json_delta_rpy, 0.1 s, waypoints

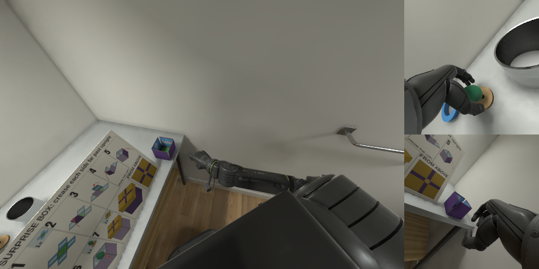R 432 -140 97, 47 17 -87, 81 30 50, 11, tips 14 23 90, 14 56 92, 5 36 62, -8 34 56, -18 33 50. L 485 649 43, -1 7 -100, -73 -69 -4, 50, tips 13 -8 105, 20 -70 105, 5 -71 105, -9 -34 56, -18 -33 50. Base. Head -26 49. Camera 123 -33 667, 59 -29 -75, -44 -90 0

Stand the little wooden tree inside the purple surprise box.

{"right": {"position": {"x": -0.6, "y": -0.6, "z": 0.1}, "rotation": {"roll": 0.1, "pitch": 0.3, "yaw": 0.3}, "thumb": {"thumb_x": 0.1, "thumb_y": -0.8, "thumb_z": 0.1}, "index": {"index_x": 0.6, "index_y": 0.0, "index_z": -0.7}, "middle": {"middle_x": -0.3, "middle_y": 0.3, "middle_z": -0.6}, "ring": {"ring_x": 0.0, "ring_y": 0.0, "ring_z": 0.1}, "little": {"little_x": 0.4, "little_y": 0.0, "little_z": -0.7}}, "left": {"position": {"x": 0.0, "y": 0.1, "z": -0.2}, "grip": 0.55, "thumb": {"thumb_x": 0.0, "thumb_y": -5.0, "thumb_z": 0.0}, "index": {"index_x": 0.0, "index_y": 6.0, "index_z": 0.0}, "middle": {"middle_x": 0.0, "middle_y": 5.0, "middle_z": 0.0}, "ring": {"ring_x": -0.1, "ring_y": 0.9, "ring_z": 0.1}, "little": {"little_x": 0.1, "little_y": -0.1, "little_z": -0.2}}, "base": {"forward": 0.1, "left": 0.8, "turn_left": -0.1}, "head": {"pan": 1.0, "tilt": -0.3}}
